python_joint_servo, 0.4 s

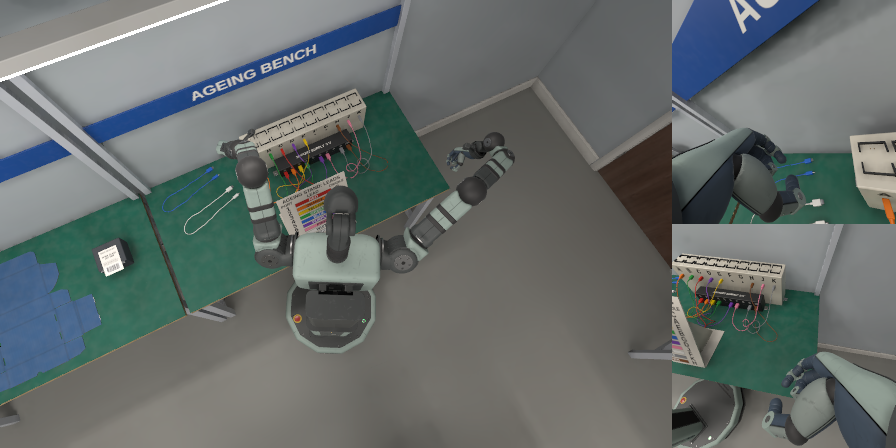R joints 137 38 -27 61 -63 -73 21, 449 -429 1150, -57 43 -70, 82 18 -55, 10, tips 15 24 91, 14 56 92, 5 36 62, -8 34 55. L joints 152 6 -18 114 18 -5 51, 499 418 1123, 22 -8 -97, -32 -95 0, 10, tips 14 -23 90, 15 -55 91, 6 -36 62, -8 -34 55. Torso joints 826. Base. Camera -224 19 2523, 30 -1 -95, 3 -100 2
right.servo_j([2.390, 0.668, -0.478, 1.062, -1.095, -1.268, 0.367])
right.gripper.move(0.010)
right.move_thumb(0.015, 0.024, 0.091)
right.move_index(0.014, 0.056, 0.092)
right.move_middle(0.005, 0.036, 0.062)
right.move_ring(-0.008, 0.034, 0.055)
left.servo_j([2.650, 0.099, -0.315, 1.988, 0.314, -0.081, 0.898])
left.gripper.move(0.010)
left.move_thumb(0.014, -0.023, 0.090)
left.move_index(0.015, -0.055, 0.091)
left.move_middle(0.006, -0.036, 0.062)
left.move_ring(-0.008, -0.034, 0.055)
torso.move(0.826)
base.move(0.000, 0.000, 0.000)

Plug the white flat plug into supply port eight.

right.servo_j([2.391, 0.671, -0.476, 1.060, -1.095, -1.272, 0.366])
right.move_index(0.014, 0.055, 0.092)
left.servo_j([2.653, 0.097, -0.315, 1.992, 0.315, -0.080, 0.900])
left.gripper.move(0.011)
